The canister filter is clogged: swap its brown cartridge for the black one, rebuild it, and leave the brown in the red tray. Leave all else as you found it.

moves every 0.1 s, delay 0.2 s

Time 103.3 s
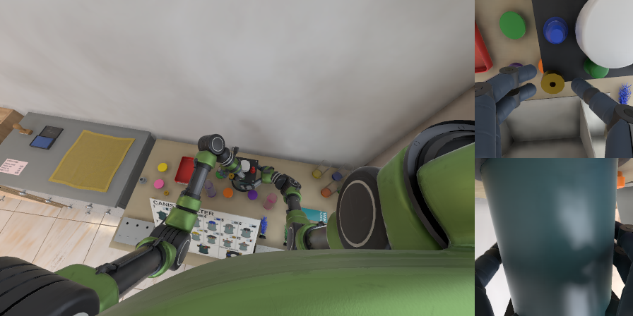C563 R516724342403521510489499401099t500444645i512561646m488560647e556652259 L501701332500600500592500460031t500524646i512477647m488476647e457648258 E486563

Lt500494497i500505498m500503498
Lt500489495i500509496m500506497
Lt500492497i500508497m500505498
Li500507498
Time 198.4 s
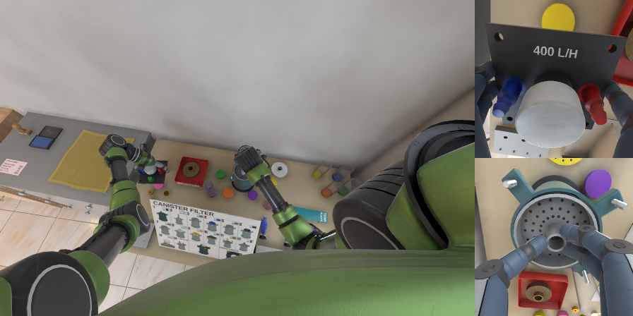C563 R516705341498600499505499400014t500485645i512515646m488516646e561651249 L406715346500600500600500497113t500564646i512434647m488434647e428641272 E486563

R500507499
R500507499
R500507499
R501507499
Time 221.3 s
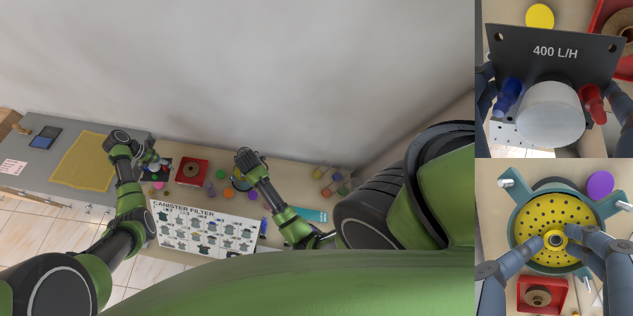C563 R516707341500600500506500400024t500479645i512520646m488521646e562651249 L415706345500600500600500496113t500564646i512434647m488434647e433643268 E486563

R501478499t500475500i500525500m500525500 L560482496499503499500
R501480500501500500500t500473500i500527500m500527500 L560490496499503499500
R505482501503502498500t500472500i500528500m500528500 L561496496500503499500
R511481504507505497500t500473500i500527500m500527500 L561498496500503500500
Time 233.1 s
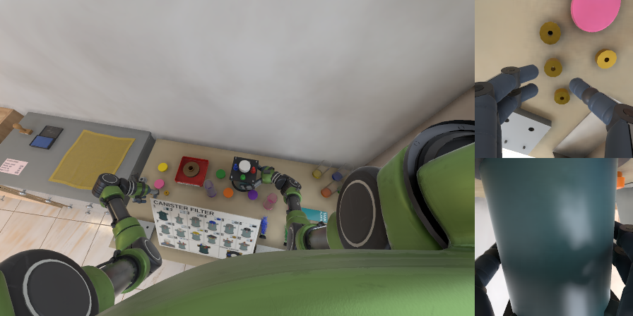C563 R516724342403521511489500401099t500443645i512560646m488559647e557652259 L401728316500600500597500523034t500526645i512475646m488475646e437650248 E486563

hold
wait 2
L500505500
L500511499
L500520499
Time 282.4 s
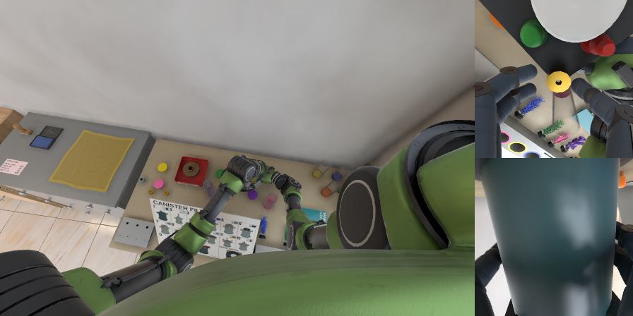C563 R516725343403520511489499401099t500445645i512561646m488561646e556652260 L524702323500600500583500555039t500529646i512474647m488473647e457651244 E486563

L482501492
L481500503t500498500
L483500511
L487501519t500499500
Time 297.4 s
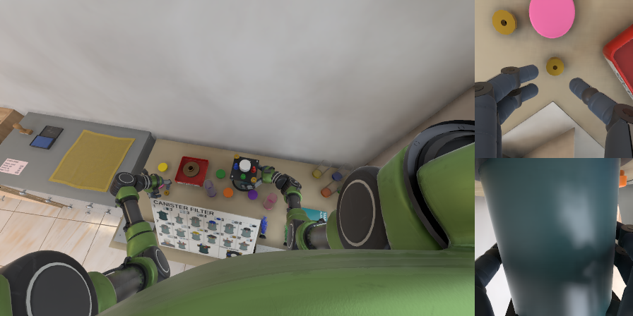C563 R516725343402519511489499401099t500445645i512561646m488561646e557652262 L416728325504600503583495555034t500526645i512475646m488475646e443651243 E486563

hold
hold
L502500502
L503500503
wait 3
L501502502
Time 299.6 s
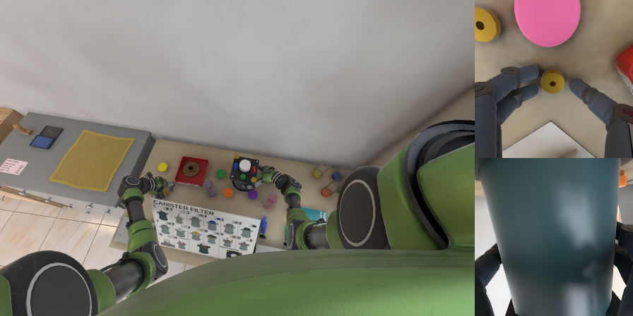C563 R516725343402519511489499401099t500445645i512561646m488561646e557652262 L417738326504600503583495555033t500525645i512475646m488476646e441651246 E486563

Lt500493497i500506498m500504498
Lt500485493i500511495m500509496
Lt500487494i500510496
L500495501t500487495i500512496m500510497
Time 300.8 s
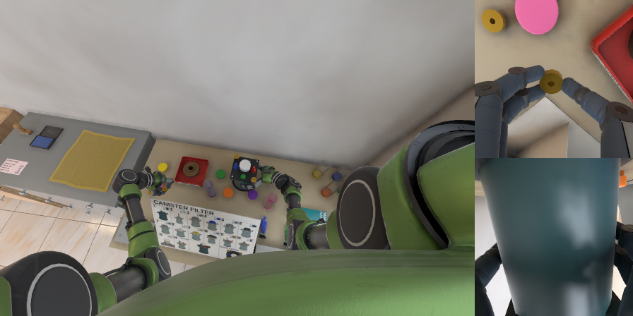C563 R516725343402519511489499401099t500445645i512561646m488561646e557652262 L421722327504600504586495551016t500516644i512482646m488484646e445652242 E486563

L552447512499516500500m500514495
L554449513499517500500t500483493i500518493
L556452514499518499500
L560460515500519499500
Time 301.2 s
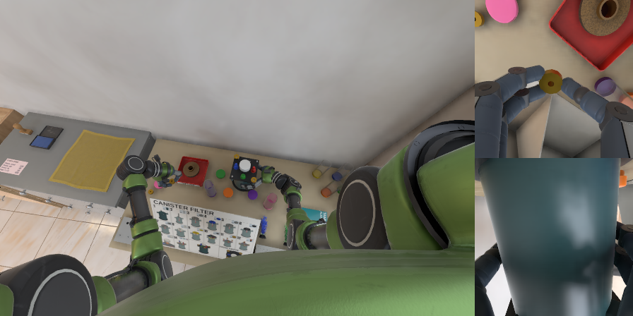C563 R516725343402519511489499401099t500445645i512561646m488561646e557652262 L437702330504600503594496534015t500515644i512482646m488485646e447652242 E486563

L564468516500520499500
L568480516500521499500
L571489518500522499500
L572496517499523499500
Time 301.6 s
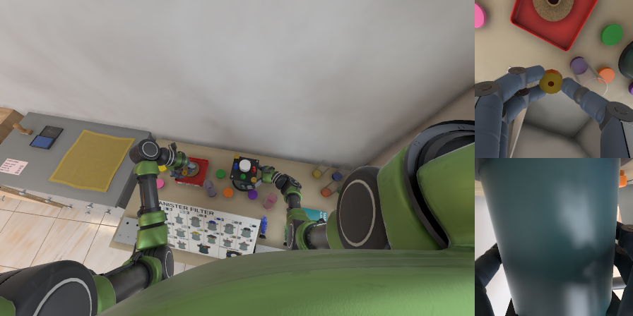C563 R516725343402519511489499401099t500445645i512561646m488561646e557652262 L454691333504600502598496517015t500516644i512482646m488485646e447651246 E486563

L572499518499523500500
L572500518500523500500
L572501518500523500500
L573501517500523499500
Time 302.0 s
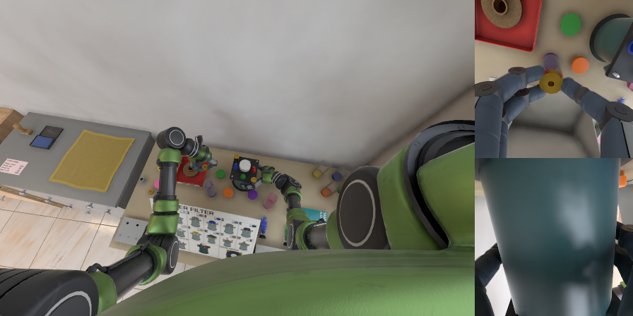C563 R516725343402519511489499401099t500445645i512561646m488561646e557652262 L476688338504600501600496493015t500516644i512482646m488485646e450650255 E486563

L572500517500523499500
L572500517500523499500
L571500517500523499500
L568500516500522499500
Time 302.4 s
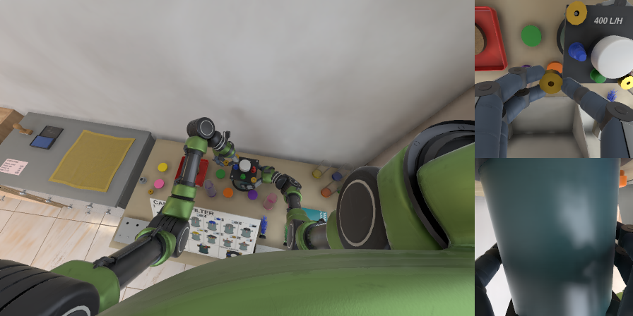C563 R516725343402519511489499401099t500445645i512561646m488561646e557652262 L501688343504600499594496465015t500516644i512482646m488485646e460644270 E486563

L563500515500520499500
L550502512500516500500
L536505509500511500500
L521513506
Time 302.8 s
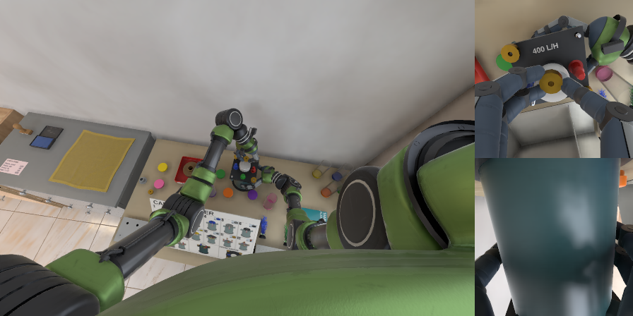C563 R516725343402519511489499401099t500445645i512561646m488561646e557652261 L520688347504600498584495446015t500516644i512482646m488485646e469638279 E486563

L510520503500503499500
L503522502
L500518501
L499511501500500500500
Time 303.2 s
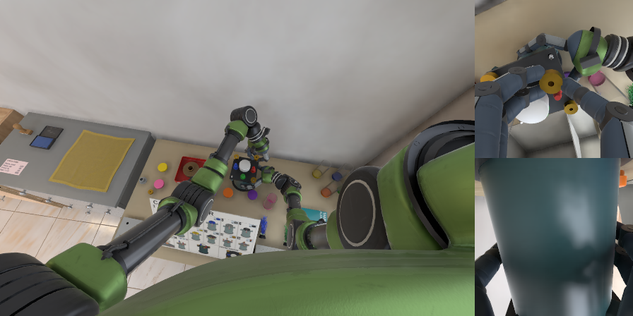C563 R516725343402519511489499401099t500445645i512561646m488561646e557652261 L529691349504600498578496438015t500516644i512482646m488485646e475632285 E486563

hold
hold
L500501501
hold
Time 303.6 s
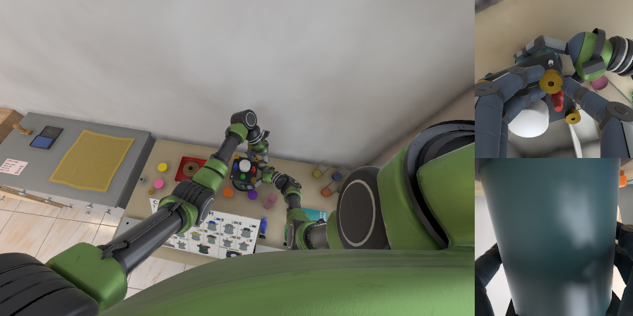C563 R516725343402519511489499401099t500445645i512561646m488561646e557652261 L530696349504600498578495438015t500516644i512482646m488485646e475632285 E486563

hold
L501501502501500501500
L503501503504500503500
L505502504506500505500t500484493i500519492
L505504505506500505500
L504506504
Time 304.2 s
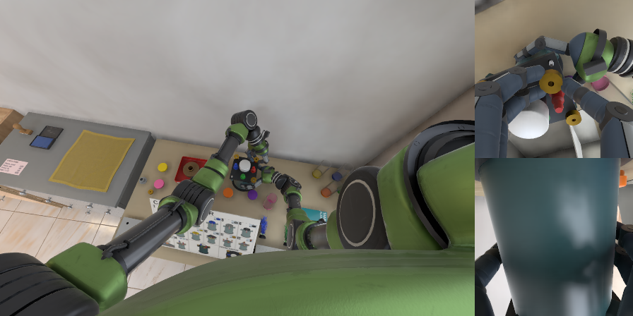C563 R516725343402519511489499401099t500445645i512561646m488561646e557652261 L530696349503600500578498437015t500516644i512482646m488485646e476632285 E486563

L503507504
L502507503
L501507502
L500507501
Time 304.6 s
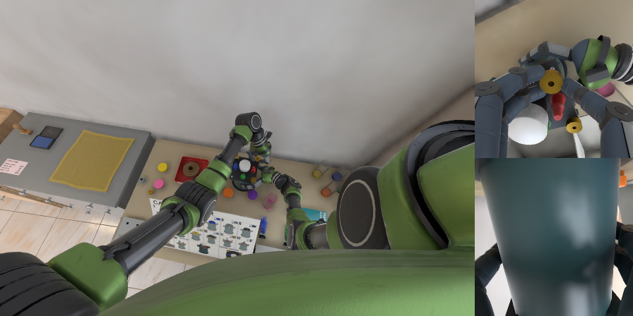C563 R516725343402519511489499401099t500445645i512561646m488561646e557652261 L531697350499600504578503437015t500516644i512482646m488485646e477632285 E486563

L500507501
L500506501
L500506501
L500506501
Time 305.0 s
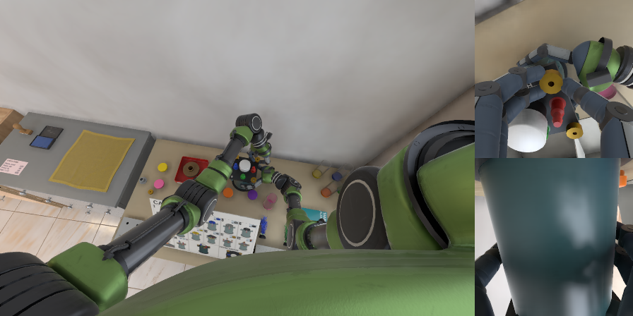C563 R516725343402519511489499401099t500445645i512561646m488561646e557652261 L531699351499600504578503437015t500516644i512482646m488485646e477631285 E486563

L500506501
hold
hold
hold
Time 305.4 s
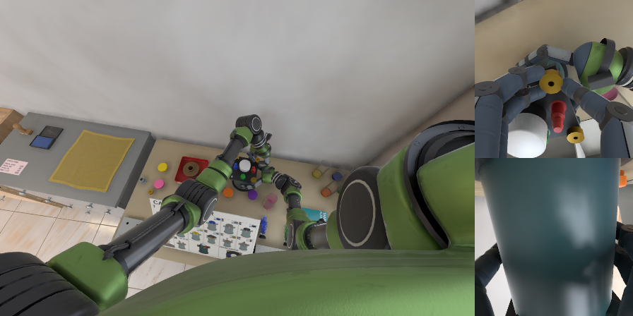C563 R516725343402519511489499401099t500445645i512561646m488561646e557652261 L531701351499600504578504438015t500516644i512482646m488485646e477631285 E486563

L498501503497500500500t500487495i500516493m500511495
L495501506495501499500t500494498i500507498m500505498
L492501508t500501500i500499500m500499500
L489501508t500501499i500497500m500497500
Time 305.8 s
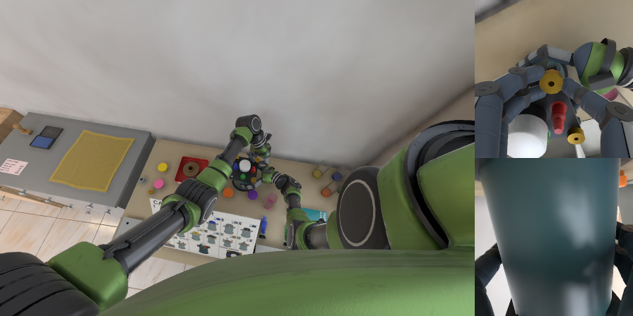C563 R516725343402519511489499401099t500445645i512561646m488561646e557652262 L531701351499600502578502437016t500517644i512483646m488486645e477630287 E486563

L481501504t500501499i500496500m500496500
L473501500t500499499i500495500m500495500
L469502503t500501500i500493501m500491501
L471502511t500500499m500491501
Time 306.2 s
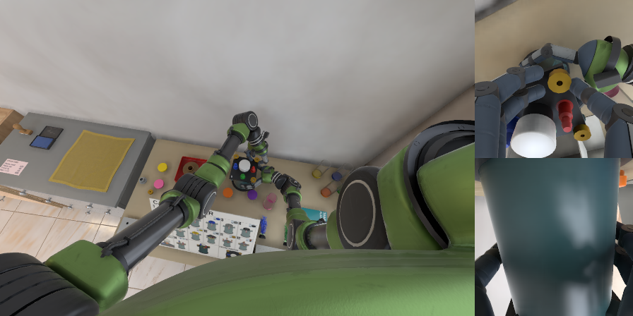C563 R516725343402519510489499401099t500445645i512561646m488561646e556652262 L528701352500600500577500437028t500526645i512480646m488483645e476629289 E486563

L484501521
L498501527i500498500
L514500525
L526500520t500502501
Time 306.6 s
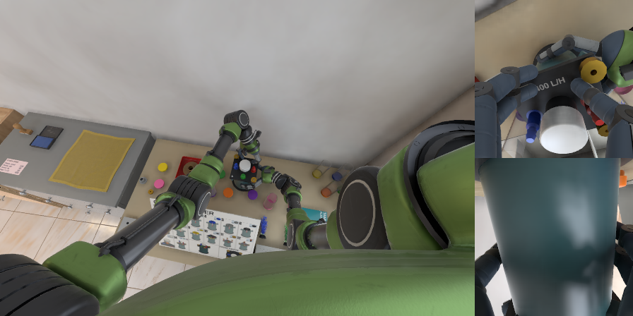C563 R516725343402519511489499401099t500445645i512561646m488561646e557652262 L521702356500600500577500437036t500526644i512474647m488474646e474629290 E486563

L531501507t500505502
L529502494t500508502
L517502481t500509503
L502502474t500510503
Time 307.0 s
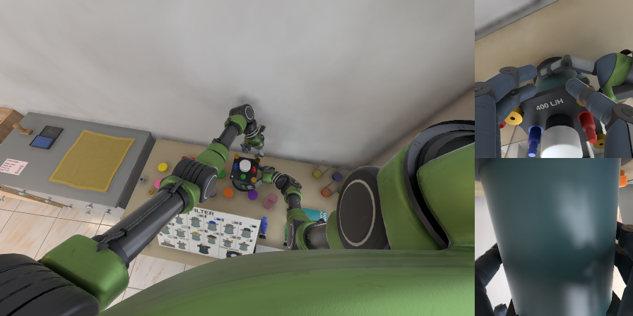C563 R516725343402519511489499401099t500445645i512561646m488561646e557652261 L528701360500600500577500437032t500522644i512473647m488474646e479620297 E486563

L486502474t500508502
L474502479
L470501493
L473501506t500497499
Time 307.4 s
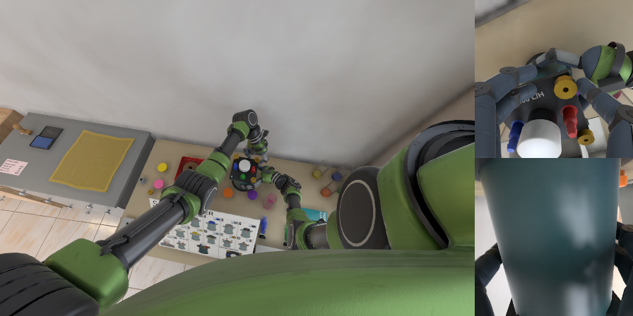C563 R516725343402519511489499401099t500445645i512561646m488561646e556652261 L527701354500600500578500437044t500534647i512473647m488474646e477627291 E486563

L486501519t500495499
L499501525t500494499
L515500525t500494499
L526499521
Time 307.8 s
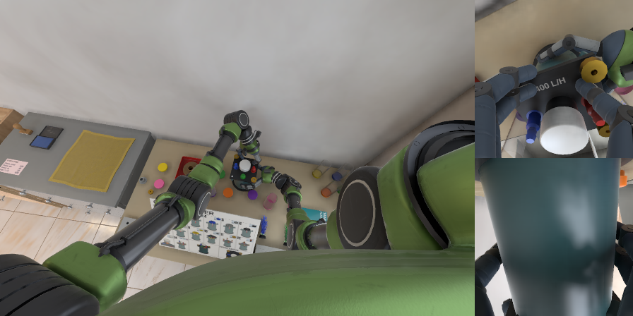C563 R516725343402519511489499401099t500445645i512561646m488561646e557652262 L520702356500600499577500436040t500530646i512473647m488474646e474629290 E486563

L532500508
L529502494t500506501
L518502481t500508501
L503502473t500510502
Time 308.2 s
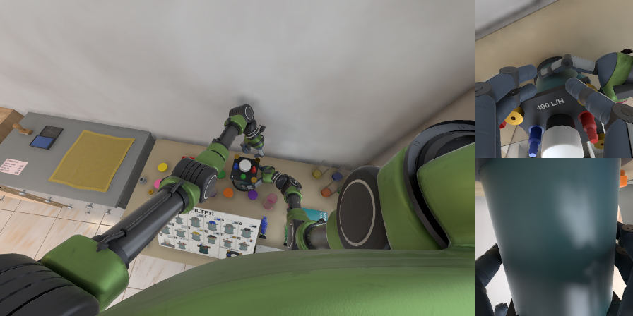C563 R516725343402519511489499401099t500445645i512561646m488561646e557652261 L528701360500600500577500437031t500521644i512473647m488474646e479620297 E486563

L487502473t500509502
L474503477t500505501
L469502492
L473501506t500496499
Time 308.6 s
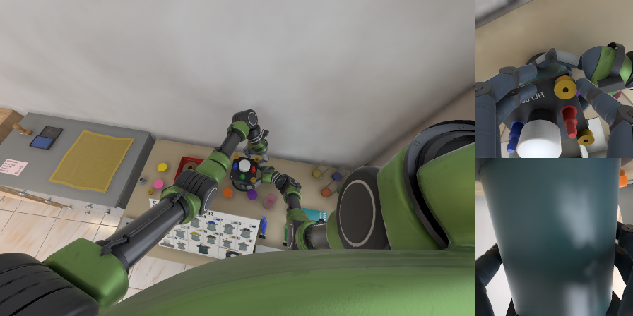C563 R516725343402519511489499401099t500445645i512561646m488561646e556652261 L526702353500600500578500437044t500535646i512473647m488474646e475629289 E486563

L485501518t500495499
L499501525t500494499
L515501524t500495500
L526500520
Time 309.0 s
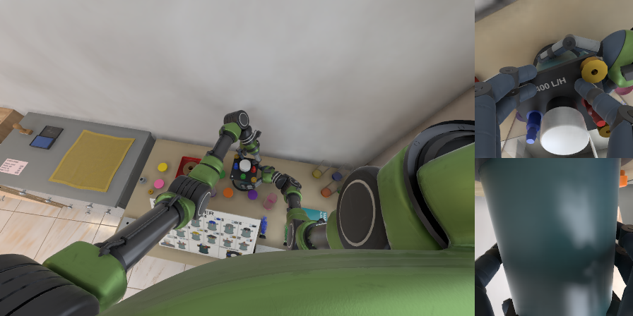C563 R516725343402519511489499401099t500445645i512561646m488561646e557652262 L520702356500600500577500437039t500530645i512473647m488474646e474629290 E486563

L531501507
L529501494t500506501
L517502481t500508501
L503502473t500510502
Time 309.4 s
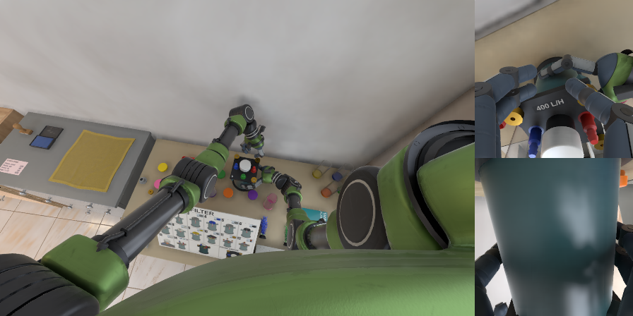C563 R516725343402519511489499401099t500445645i512561646m488561646e557652261 L528702360500600500577500437031t500521644i512473647m488474646e479620297 E486563

L487502473t500509502
L474503476t500505501
L469502491t500499500
L472502505t500496499
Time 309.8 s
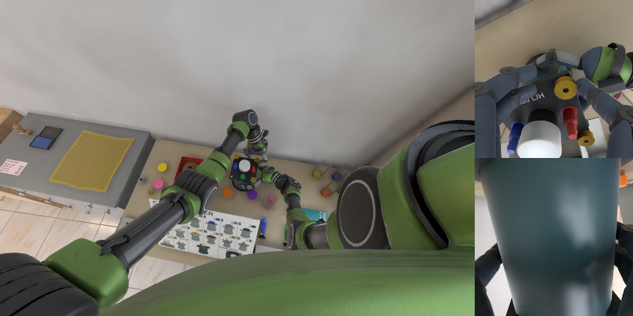C563 R516725343402519511489499401099t500445645i512561646m488561646e556652261 L527702354500600500578500437044t500534646i512473647m488474646e477626291 E486563

L485501518t500495499
L499501524t500495499
L515500524t500495499
L527500520
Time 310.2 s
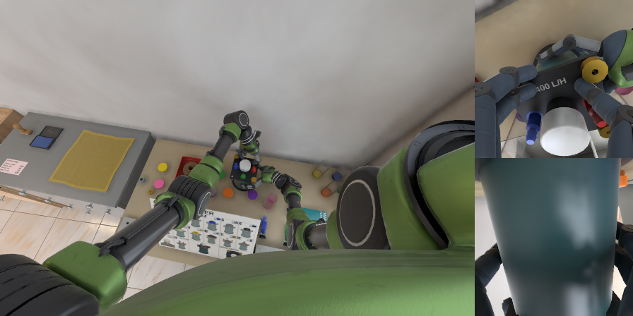C563 R517725343402519511489499401099t500445645i512561646m488561646e557652262 L520702356500600500577500437039t500529645i512473647m488474646e474629290 E486563

L532501508t500502501
L530502493t500506502
L522502477t500508502
L513502466t500510502
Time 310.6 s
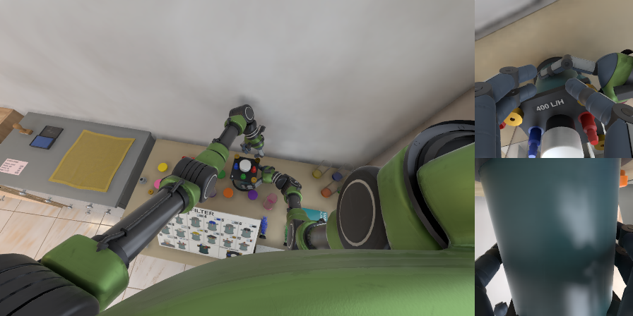C563 R516725343402519511489499401099t500445645i512561646m488561646e557652261 L527702360500600500577500437031t500521644i512473647m488474646e478621297 E486563

L506502469t500509502
Lt500506501
Lt500500501
Lt500497499
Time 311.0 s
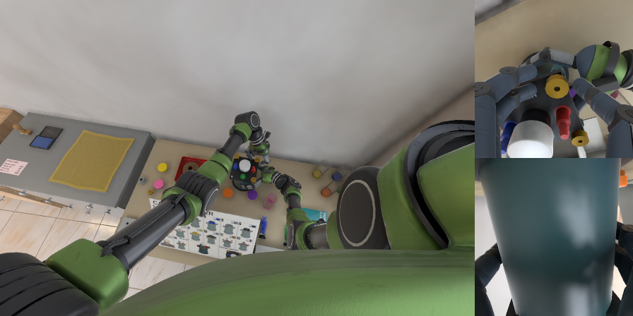C563 R516725343402519511489499401099t500445645i512561646m488561646e557652262 L531702352500600500578500437041t500531646i512473647m488474646e478628289 E486563

hold
hold
hold
hold
hold
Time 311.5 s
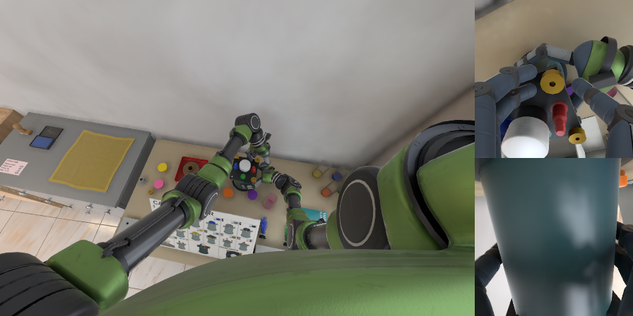C563 R516725343402519511489499401099t500445645i512561646m488561646e557652261 L531702351500600500577500437038t500528645i512473647m488474646e478629288 E486563

L499501500
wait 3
L488500502
L476500504
L470500505
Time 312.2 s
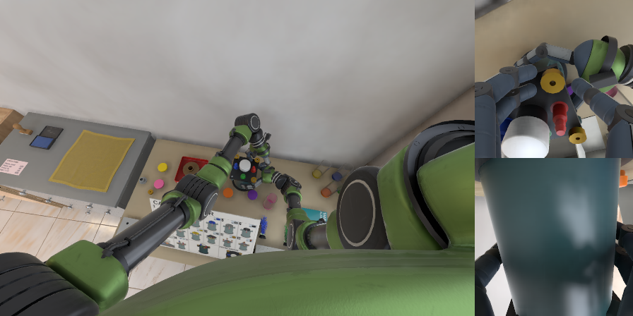C563 R516725343402519511489499401099t500445645i512561646m488561646e557652261 L531702351500600500577500437038t500528645i512473647m488474646e478629288 E486563

L472500506
L479500510t500498500
L486500515t500497500
L496501518t500497500
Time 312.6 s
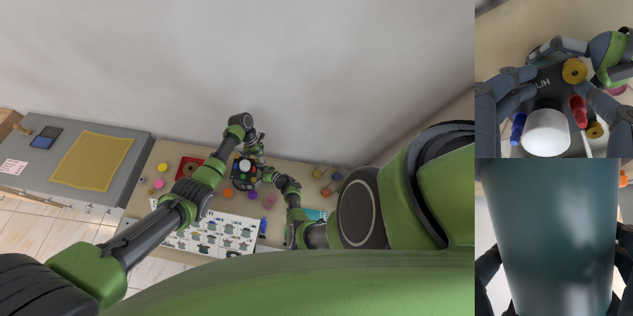C563 R516725343402519511489499401099t500445645i512561646m488561646e557652262 L523702352500600500577500437040t500530646i512473647m488474646e473631287 E486563

L504500520t500498500
L513500519t500498500
L520500516
L524501509t500503501
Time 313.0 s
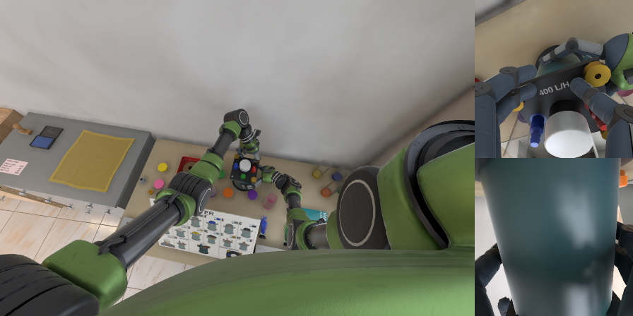C563 R516725343402519511489499401099t500445645i512561646m488561646e557652262 L521702358500600500577500436034t500525645i512473647m488474646e475626293 E486563

L525501501t500506501
L521502492t500508501
L515502485t500510501
L505503480t500510502
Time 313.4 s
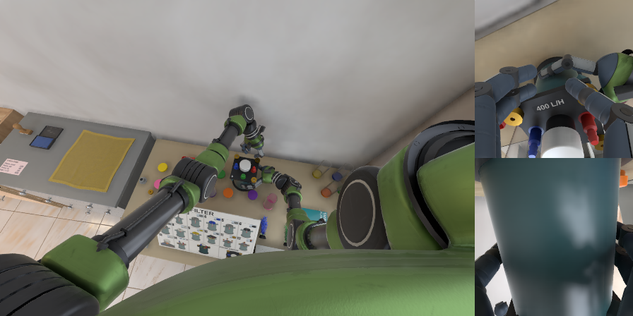C563 R516725343402519511489499401099t500445645i512561646m488561646e557652261 L526702361500600500577500437031t500521644i512473647m488474646e478620297 E486563

L497502478t500509501
L487502478t500506501
L480502483t500501500
L477501491t500498500
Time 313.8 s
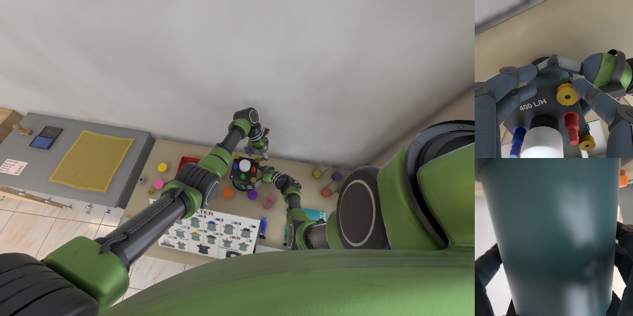C563 R516725343402519511489499401099t500445645i512561646m488561646e556652261 L529702355500600500578500437043t500533646i512473647m488474646e477627291 E486563

L477501499t500496500
L482501507t500494500
L487500513t500494499
L492498511t500495499
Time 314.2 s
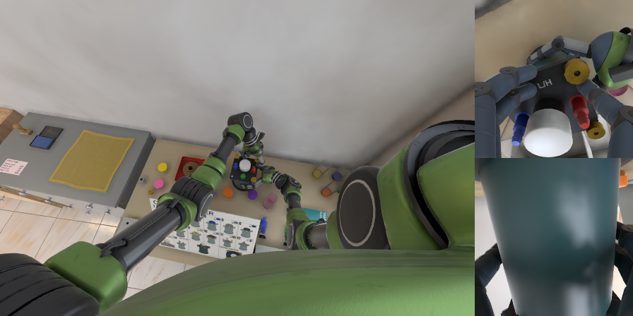C563 R516725343402519511489499401099t500445645i512561646m488561646e557652262 L522702353500600500577500437043t500533646i512473647m488474646e473631287 E486563

L495494508t500495499
L498490503
L500488500t500499500
L511490496t500501500
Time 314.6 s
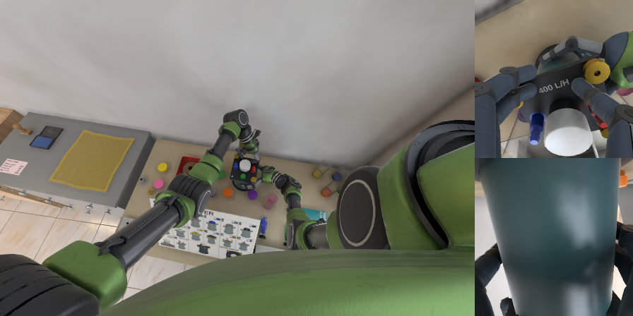C563 R516725343402519511489499401099t500445645i512561646m488561646e557652261 L520701356500600500577500437037t500527645i512473647m488474646e473630289 E486563

L522494492500498500500
L532498489500489500500
L534500489500479500500
L526505492500470500500
